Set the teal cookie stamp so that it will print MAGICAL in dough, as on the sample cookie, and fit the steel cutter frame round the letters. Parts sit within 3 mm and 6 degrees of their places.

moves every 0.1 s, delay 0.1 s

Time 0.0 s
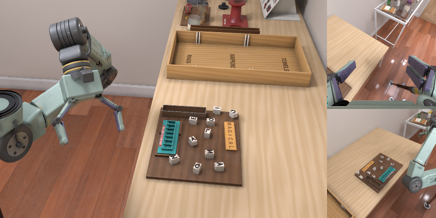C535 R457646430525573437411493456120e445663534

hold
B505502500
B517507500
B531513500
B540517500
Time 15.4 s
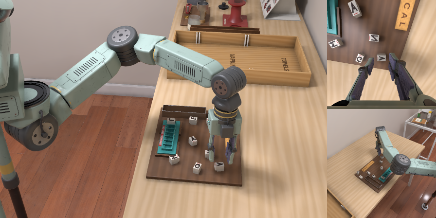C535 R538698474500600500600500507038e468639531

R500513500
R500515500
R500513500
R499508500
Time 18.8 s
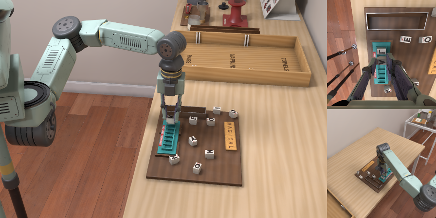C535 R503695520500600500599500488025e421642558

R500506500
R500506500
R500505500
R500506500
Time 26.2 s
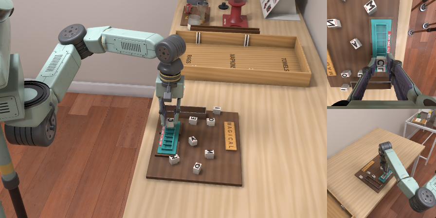C535 R502695515500600500401500512025e425649560

R500506500
R501506500
R501506500
R500506500
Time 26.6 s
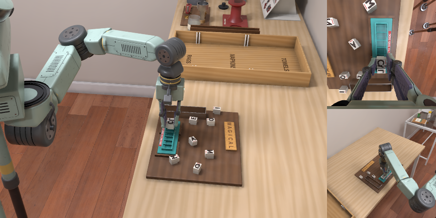C535 R502698515500600500401500512025e425651560

R500506500
R500505500
R500505500
R500505500
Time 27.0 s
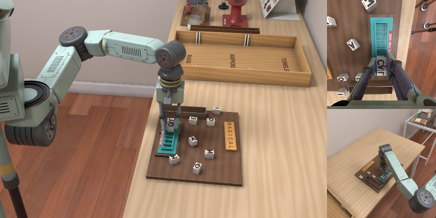C535 R502700515500600500401500512025e425652560

R501505500
R501504500
hold
hold
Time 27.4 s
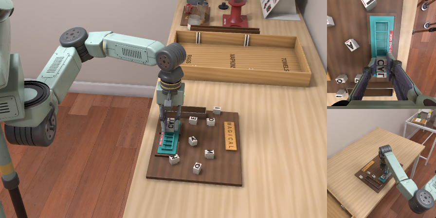C535 R503702515500600500401500512025e425652560

R500501500500500500513
hold
hold
hold
hold
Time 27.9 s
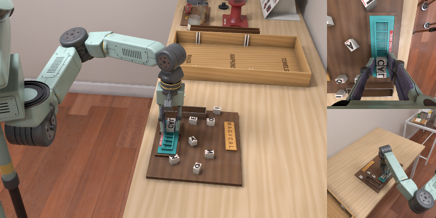C535 R503702515500600500401500512039e425652560

hold
R500495500
R500484500
R504481503
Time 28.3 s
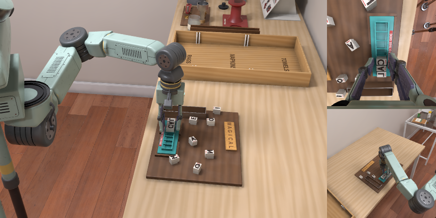C535 R503699515500600500401500512039e425651560

R512487509
R523494517
R533496525500501500500
R538496529
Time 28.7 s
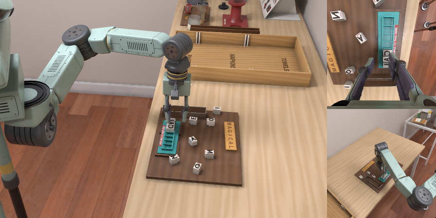C535 R511695522500600500401500513039e430650558

R540497530500501500500
R540499531500502499500
R540501531501502499500
R541503531
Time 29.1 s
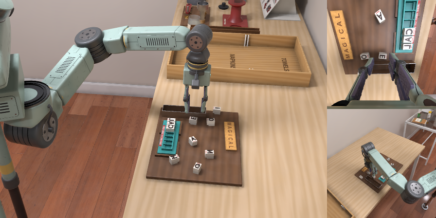C535 R526694533500600499401500515039e439650556

R540504530501501499500
R536507528
R528510522501501499500
R518510514
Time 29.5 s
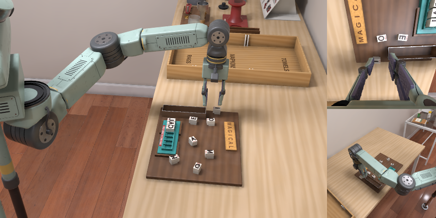C535 R542697545500600499401500516039e454652548

hold
hold
hold
hold
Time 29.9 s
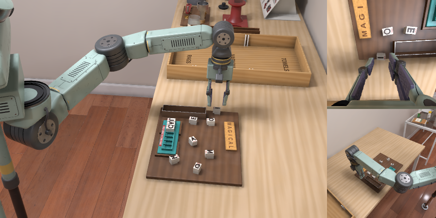C535 R544698547500600500401500517039e455653548

R501507500
R501514499
R500517499
R500513500
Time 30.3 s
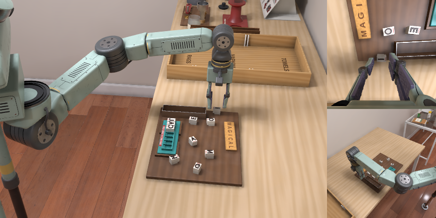C535 R545703547500600500401500517039e455655548

R500507500
hold
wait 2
R500500500500500500480
hold
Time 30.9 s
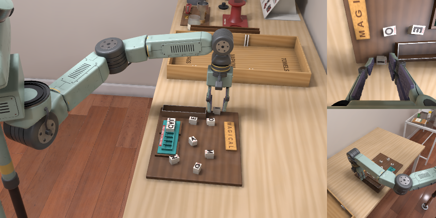C535 R545704547500600500401500516039e455656549

hold
hold
hold
hold
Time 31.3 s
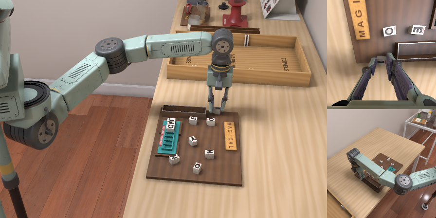C535 R545704547500600500401500516026e455656549

R500492501500500500492
R500477501
R495469496
R487472489
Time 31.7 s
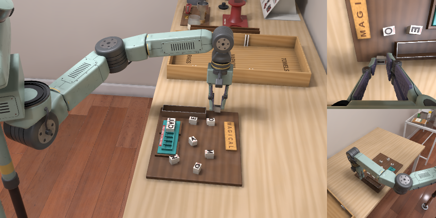C535 R545698547501600500401501516025e455652548

R477482480
R468490473500499501500
R461495467
R458497465499499501500
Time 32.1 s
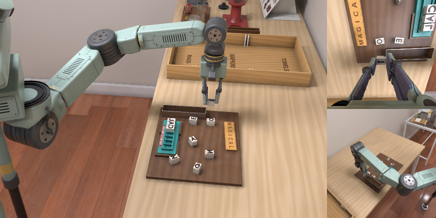C535 R536692539501600501401501516025e448649551

R458498464499499501500
R459500465499498501500
R459503465
R459504465499499501500
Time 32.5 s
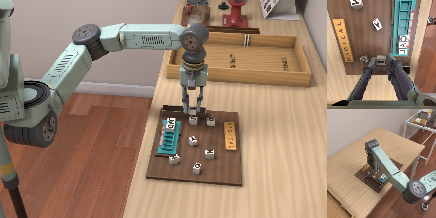C535 R517691523501600501401501514025e433648557

R463506468499499501500
R472509475
R482509484499499501500
R492505493
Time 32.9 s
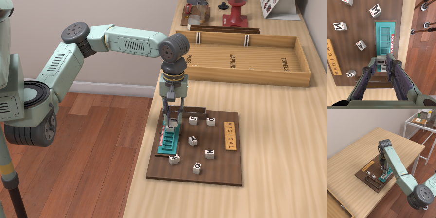C535 R503694511500600501401500513025e427648559

hold
R500500500
hold
R500501500
R500504500
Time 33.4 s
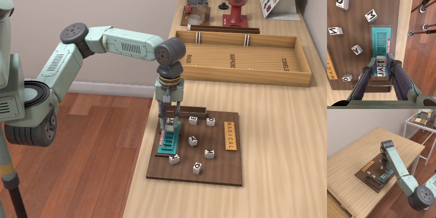C535 R502695510500600500401500512025e427648559

R500506500
R500506499
R500506499
R500506500
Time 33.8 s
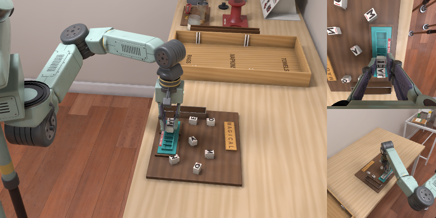C535 R502697510500600500401500512025e427649559

R500506500
R500505500
R500505500
R500505500
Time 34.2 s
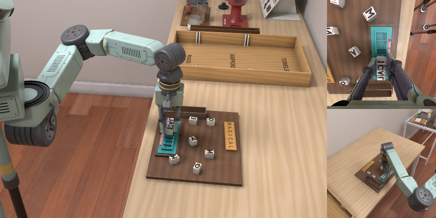C535 R502699510500600500401500512025e427650559

R500506500
R500506500
hold
hold
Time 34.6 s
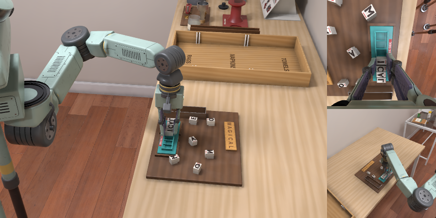C535 R502701510500600500401500512025e427651560

R500501500500500500513
hold
hold
hold
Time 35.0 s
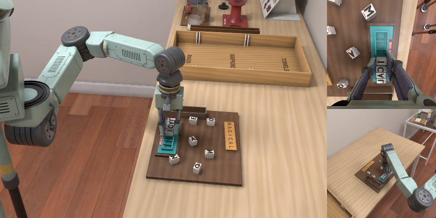C535 R502702510500600500401500512031e427651560

R500499500
R500490500
R501481499500499500500
R505482492500493500500
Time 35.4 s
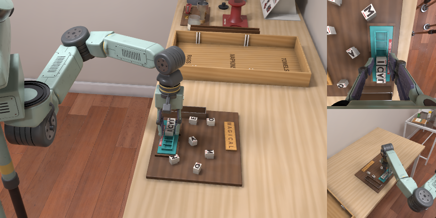C535 R502699510500600500401500512039e427649559

R510490482500484500500
R516495470500472500500
R521495460500463500500
R524496455500458500500
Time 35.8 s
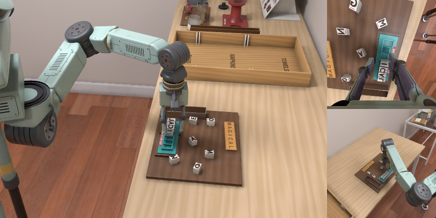C535 R507695501500600500401500483039e437642554

R524499454500457500500e542493478
R524502455499457500500e542500477
R524505455499458499500e541503476
R520508462500465499500e535507479
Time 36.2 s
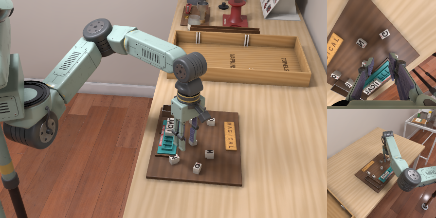C535 R517695482499600500429499430039e454640544

R514511472500474499500e525509485
R508509485500485500500
hold
hold
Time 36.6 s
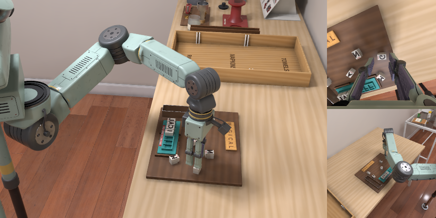C535 R522698472499600500454500411039e461642539

R500500501499500499500
hold
hold
R500507500500497500500
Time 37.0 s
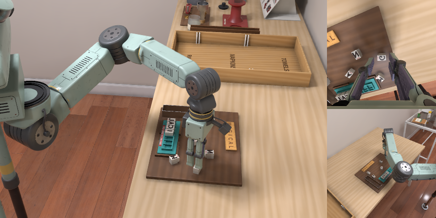C535 R522698472500600500455500411039e461642539

R500514500500494500500
R500516500500495500500
R500513500
R500507499
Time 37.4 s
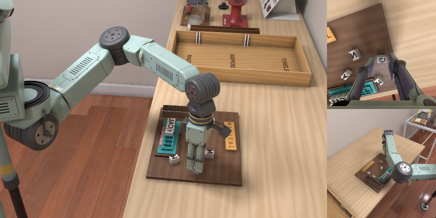C535 R522703472500600500460500408039e461644540

hold
R500500500
hold
R500500500500500500480
R500500500
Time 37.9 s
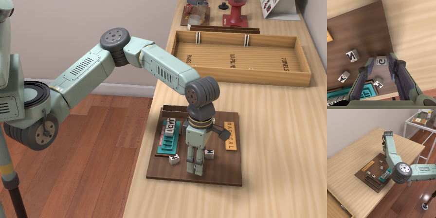C535 R522704472500600500460500408039e462644540

hold
hold
hold
hold
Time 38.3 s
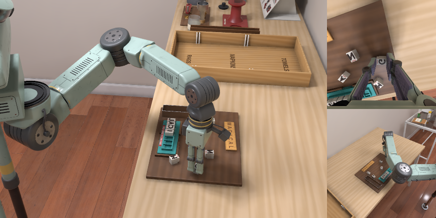C535 R522704472500600500460500408026e462644540

R500498500500500500492
R500485500
R500471501500498500500
R496470506500490500500
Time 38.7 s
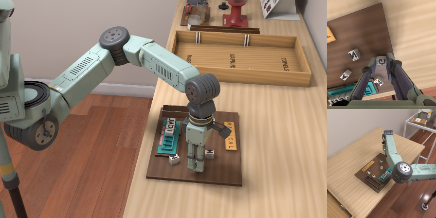C535 R522698472500600500461500408025e461641539

R492478514500479500500e486488506
R486487522500465501500e482500514
R482492529500454501500e474499518
R480497531500450500500e471501519
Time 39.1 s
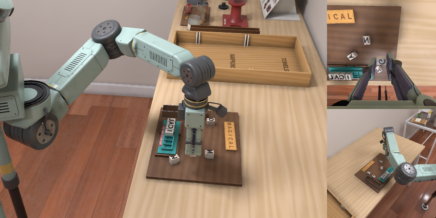C535 R518692479500600500497500400025e456639542

R480498532500449500500e470502518
R481500532500449501500e467497516
R480501532500448501500e468500515
R480503531500449501500e469503514
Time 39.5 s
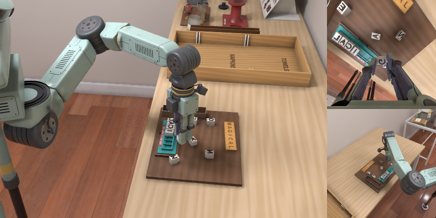C535 R508691494500600500572500430025e439639552

R481505530500451500500e468500511
R485508526500459501500e471495507
R489508518500470501500e480495504
R494506509500484500500
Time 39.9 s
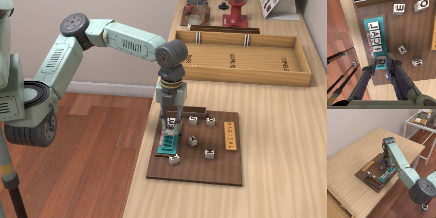C535 R502694505500600499598500482025e427638555

R498502503501494500500
hold
hold
R500501500
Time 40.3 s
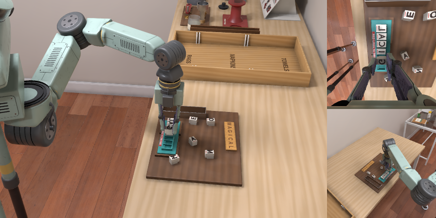C535 R501695505500600500599500487025e426637555

R500503500
R500505500
R500506500
R500506500
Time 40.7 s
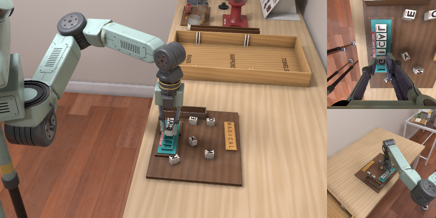C535 R501696505500600500599500487025e427638556

R500506500
R500506500
R500506500
R500505500
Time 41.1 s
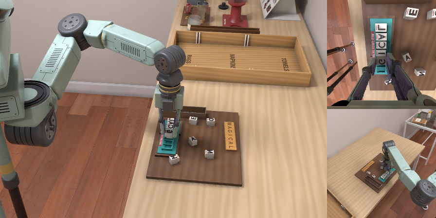C535 R501699505500600500599500487025e427639556

R500505500
R500505500
R500507500
R501506500
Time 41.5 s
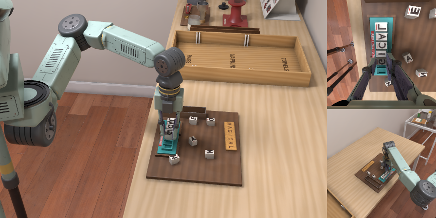C535 R501701505500600500599500487025e427640556

R500502500
hold
hold
R500501500500500500513
hold
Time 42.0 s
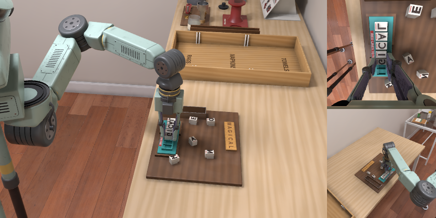C535 R501701505500600500599500487025e427640556

hold
hold
hold
hold
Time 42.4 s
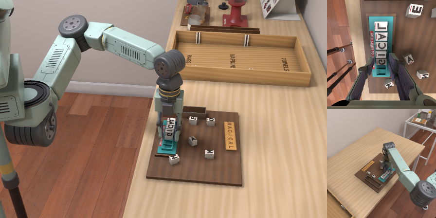C535 R501702505500600500599500487039e427640556

R500497500
R500487500
R502481500500502500500
R508486499500511500500
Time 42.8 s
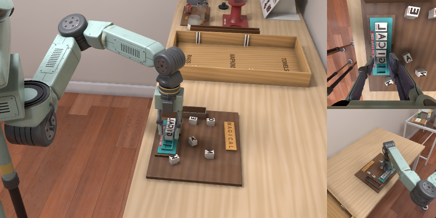C535 R501698505500600500599500487039e427639556

R515494498500523500500
R523497498500536500500
R528498497500544500500
R531500497500548500500e532520495
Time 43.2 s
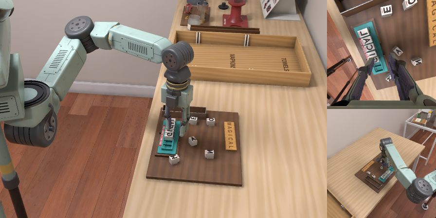C535 R510695504500600500582500443039e436642554

R529504497500546500500
R523508497500537500500
R516509498500526499500
R508506499500514499500
